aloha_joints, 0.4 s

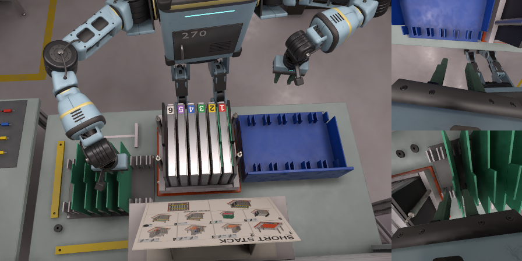R joints 115 49 -121 76 106 -75 28, 528 -399 1030, 0 0 -100, -10 -99 0, 26. L joints 129 62 -112 136 103 -84 55, 300 252 1100, 0 0 -100, -27 -96 0, 39. Torso joints 512. Base. Camera 845 -177 2119, -36 7 -93, 16 99 1
[2.249, 1.075, -1.957, 2.378, 1.796, -1.459, 0.968, 0.35, 2.014, 0.857, -2.110, 1.332, 1.843, -1.316, 0.490, 0.24, 0.512, 0.000, 0.000, 0.000]

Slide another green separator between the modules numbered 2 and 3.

[2.249, 1.075, -1.957, 2.379, 1.796, -1.459, 0.969, 0.35, 1.971, 0.860, -2.104, 1.329, 1.833, -1.274, 0.488, 0.24, 0.513, 0.000, 0.000, 0.000]
